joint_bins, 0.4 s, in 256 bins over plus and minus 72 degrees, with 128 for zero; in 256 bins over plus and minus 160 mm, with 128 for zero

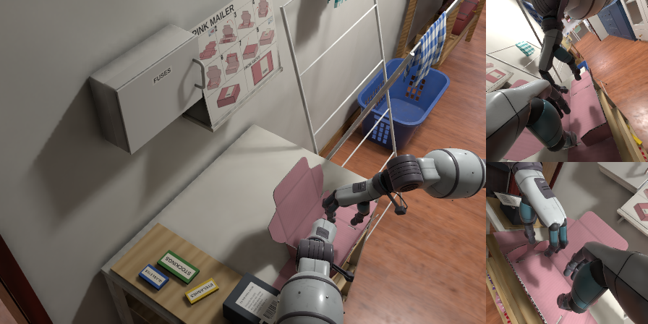R joints 29 39 -39 125 22 -71 26, 551 -96 881, 8 -1 -100, 90 44 7, 43, tips 22 26 154, 30 89 154, 6 90 155. L joints 64 51 -81 114 59 -31 -13, 566 37 868, 23 -15 -96, -26 94 -21, 42, tips 22 -26 153, 30 -89 155, 6 -89 155. Torso joints 543. Base. Camera 249 825 2094, 41 -55 -73, -80 -60 0

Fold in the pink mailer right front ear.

125 157 125 133 157 163 92 90 128 129 127 128 128 128 128 128 128 114 109 145 131 89 87 183 91 128 128 128 128 128 128 128 128 128 128 128 128 128
